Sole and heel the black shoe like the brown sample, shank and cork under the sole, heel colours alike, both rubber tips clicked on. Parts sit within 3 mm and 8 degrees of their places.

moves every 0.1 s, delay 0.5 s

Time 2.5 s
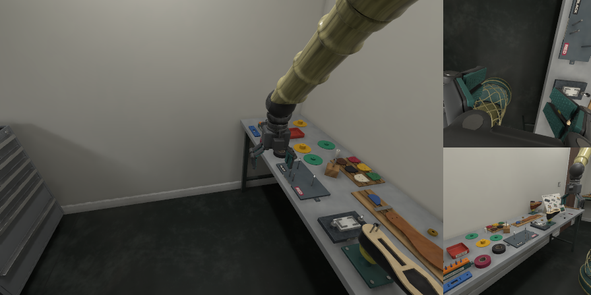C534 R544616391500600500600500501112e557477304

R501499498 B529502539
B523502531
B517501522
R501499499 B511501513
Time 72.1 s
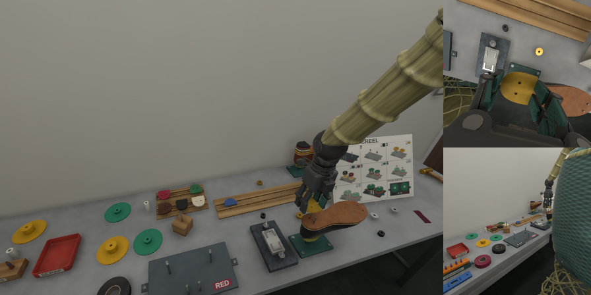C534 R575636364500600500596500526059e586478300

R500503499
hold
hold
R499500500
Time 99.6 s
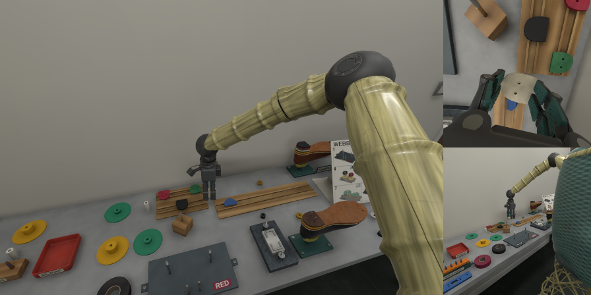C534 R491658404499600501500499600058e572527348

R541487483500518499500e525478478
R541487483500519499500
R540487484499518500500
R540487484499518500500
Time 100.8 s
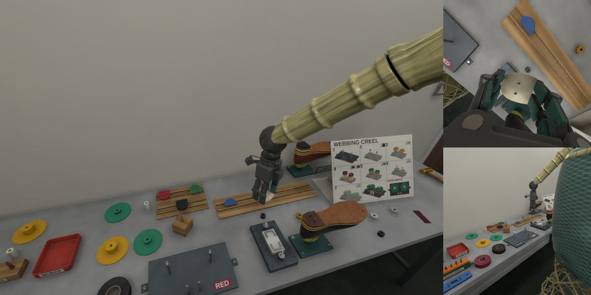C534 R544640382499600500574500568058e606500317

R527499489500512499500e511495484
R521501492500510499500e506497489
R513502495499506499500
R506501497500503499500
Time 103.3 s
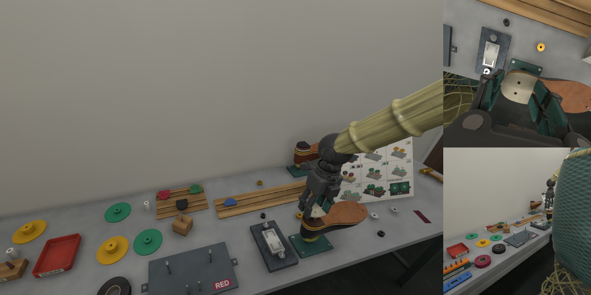C534 R576637361500600500596500527058e618490294

hold
R499500499
hold
hold
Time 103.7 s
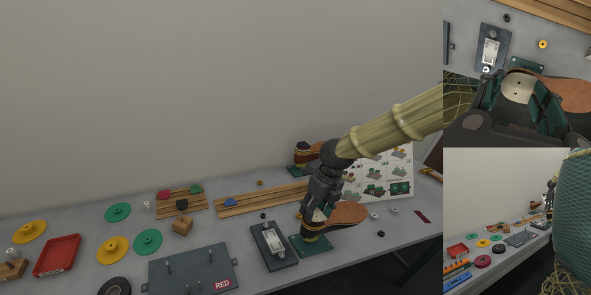C534 R576640360500600500596500527058e619490295

hold
R500501500
R500502500
R500504500
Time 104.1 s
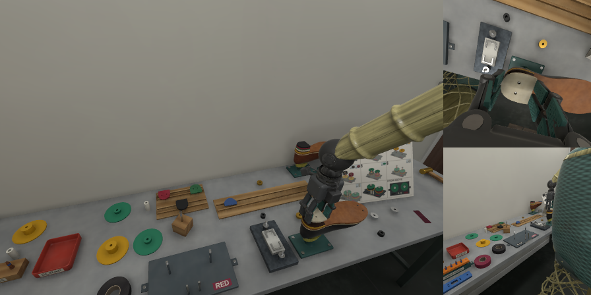C534 R576640360500600500596500527058e618490295

R499506500
R499507500
R499507500
R500505500
R500503499
hold
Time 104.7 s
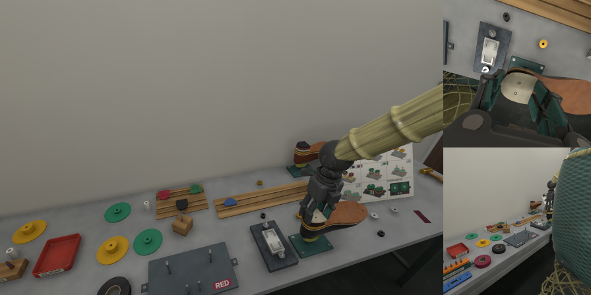C534 R577641360500600500596500527058e618491297

R500500500500500500510
R500500500500500500508
hold
hold
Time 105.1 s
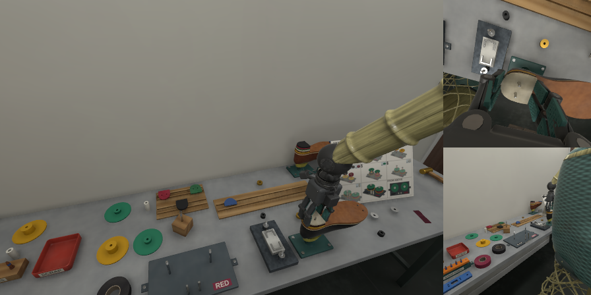C534 R576644360500600500596500527058e617492299

hold
hold
R499496500
R499492500
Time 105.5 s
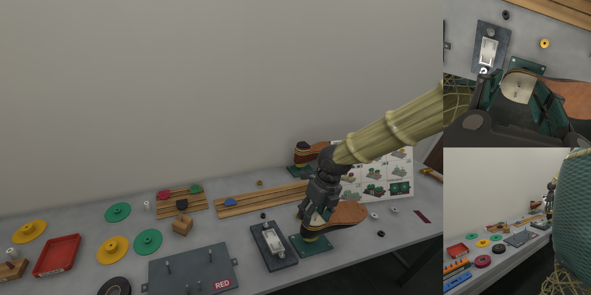C534 R577644360500600500596500527066e617492299

R498486500
R496481501500501500500
R490480507500504500500e498494494
R481483512500508500500e489494503
R471490519500512500500e474494515
R463496525500515500500e463496525
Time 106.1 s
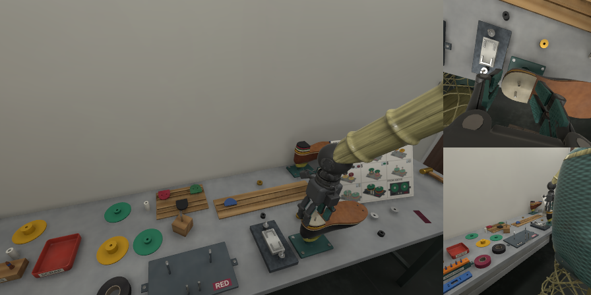C534 R576642360500600500596500527066e617491296

R458502527500517500500e457500530
R456506528500518500500e454502532
R455510529500518500500e453506533
R456512529500518501500
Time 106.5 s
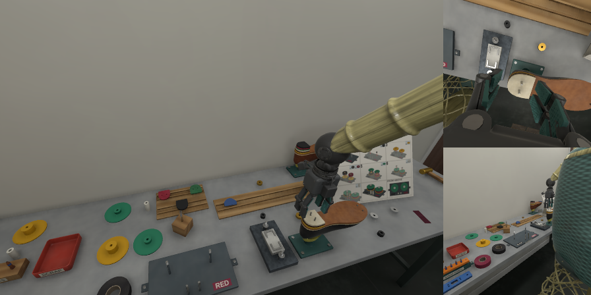C534 R570635364500600500598500518066e612488298

R456514529501518501500
R456514528501518500500
R456514528501518500500
R457513528501518501500
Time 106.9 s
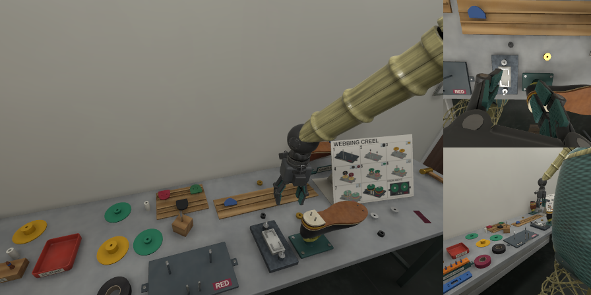C534 R553636375501600500600499493066e592488311

R457514528501518501500e460518522
R458514528500517500500
R458514528500517500500
R456514528501518500500
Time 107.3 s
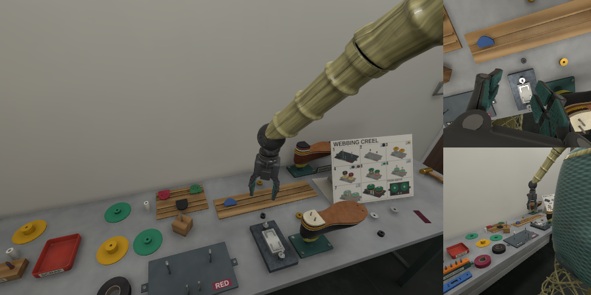C534 R534642388501600499594499466066e571493323

R456514529501518500500
R457514528501518500500e462526514
R458515528501518501500e464528513
R459516528501517501500e463530512
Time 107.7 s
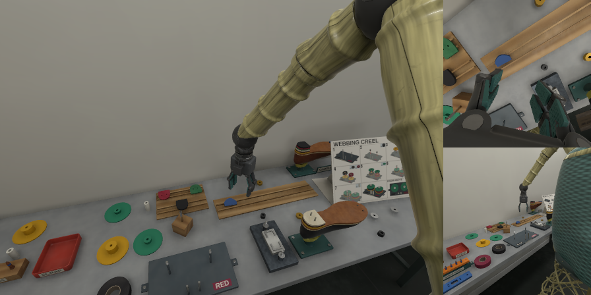C534 R515648400500600499582499443066e552502333

R459517527501517500500e463532512
R461519525501516500500
R465519524501515500500
R470518521501513500500e479534510
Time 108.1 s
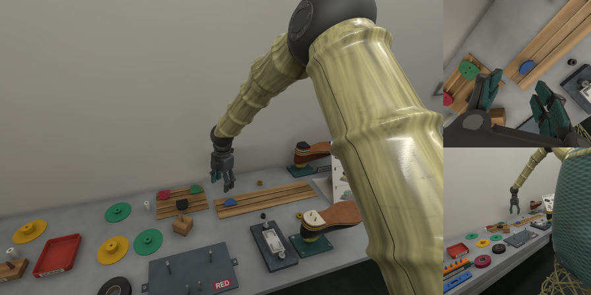C534 R496654412501600499563499422066e534514339

R476515517501510500500e491529510
R483512513501508500500e499523509
R490507508501505501500e503515508
R495504504501503501500e505508505
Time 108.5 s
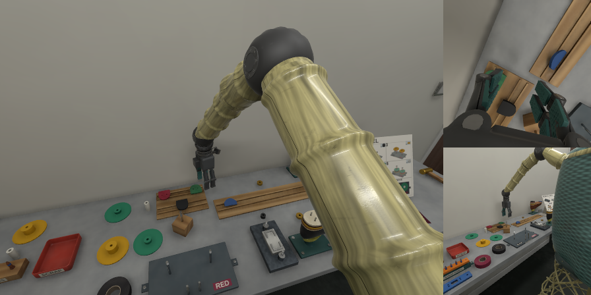C534 R479662424500600499542499409066e519529344

R498501502e504503502
R499500500e501501501
hold
hold
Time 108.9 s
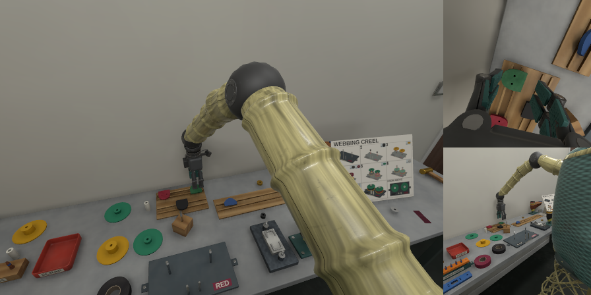C534 R468669431500600499528499404066e517539348

hold
R501504500
R501508499
R500514499
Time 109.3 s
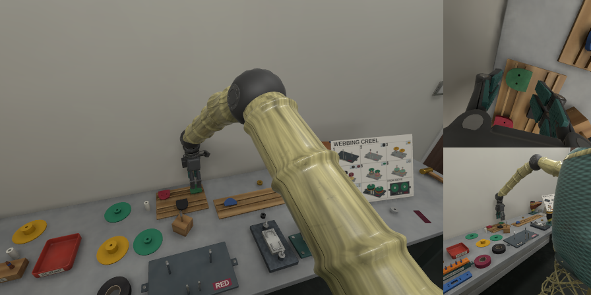C534 R467669431500600500526500404066e518540349

R500517499500499500500
R500518499
R500516499
R500511500
R500506500
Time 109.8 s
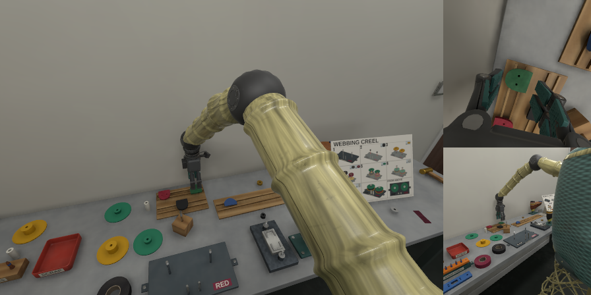C534 R468671431500600500526500404066e517542349

hold
hold
R500500500500500499483
hold
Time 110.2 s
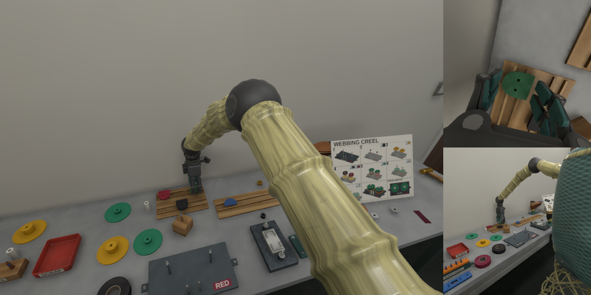C534 R468679431500600500527500404066e517547351

R500500499500500500500
hold
hold
R500498500
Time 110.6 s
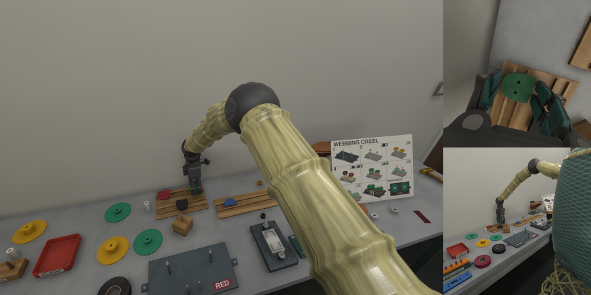C534 R468680431500600500527500404065e516547351

R500496500
R500491500
R500487500
R500485500
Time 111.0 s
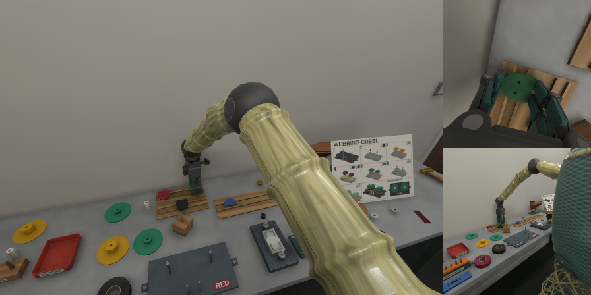C534 R468680431500600500527500404057e516547351

R500485500
R500488500
R500492500e504496500
hold
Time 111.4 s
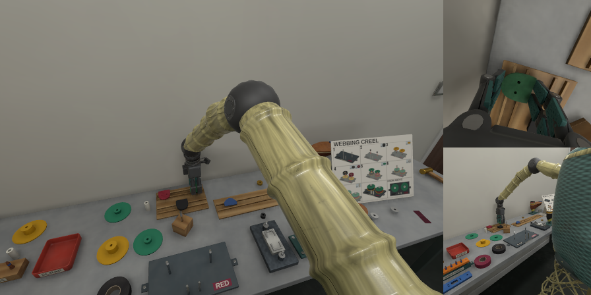C534 R468677431500600500527500404057e516545350

R500499500
hold
hold
R504496497500498500500
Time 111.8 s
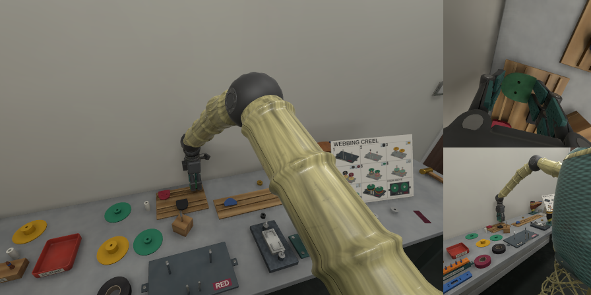C534 R468672431500600500527500404057e517541349

R510492494500496500500
R518485490500493500500
R526480485500489500500
R533475481500486500500
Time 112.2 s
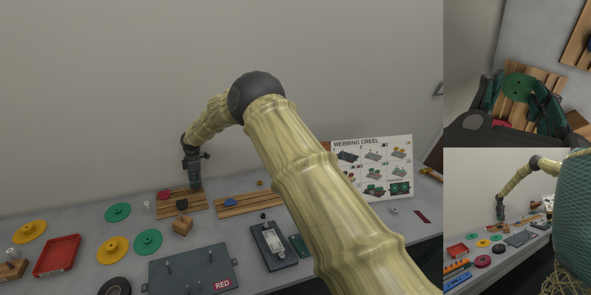C534 R468671431500600500527500404057e518541349

R538474477499484500500e539464491
R541476476499483500500
R543480476499482500500
R543483475499481500500
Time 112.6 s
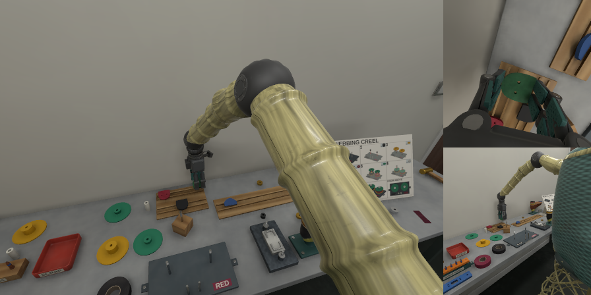C534 R475666427500600501538501407057e524532347

R543485475499481499500
R544486475499482499500e545479487
R544487474499482500500
R544487475499481500500
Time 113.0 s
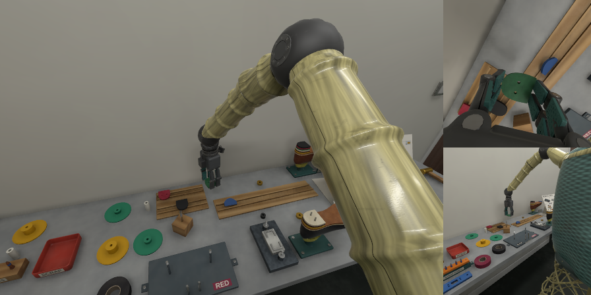C534 R495655415500600501563501422057e541517342

R545487475499481499500
R544487474499482499500e547485481
R544486475500482500500
R544486476500481500500
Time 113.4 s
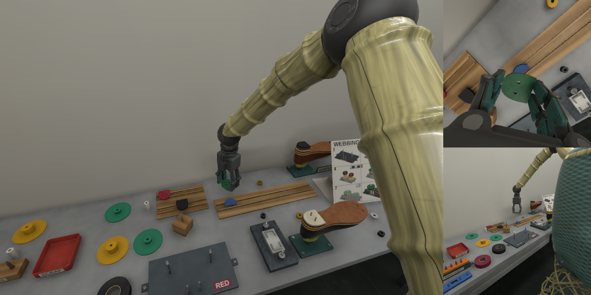C534 R511649405500600501580501440057e560506336

R544487475499481499500
R544487474499482499500e549493473
R544487475499482500500e551495471
R544488475499482500500e549497470
